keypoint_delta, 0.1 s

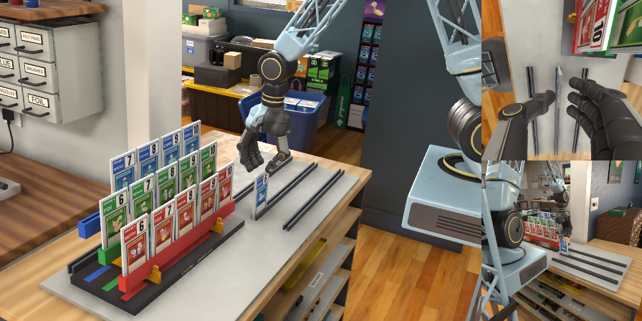R 91 564 1274, -7 100 3, -86 -8 50, 22, tips 0 -24 176, 30 21 178, 0 21 178, -30 21 178. Base. Camera 743, 2 40 92, 100 -5 0

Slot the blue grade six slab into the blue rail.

R500506500t500500500i500500500m500500500r500500500 B500500500
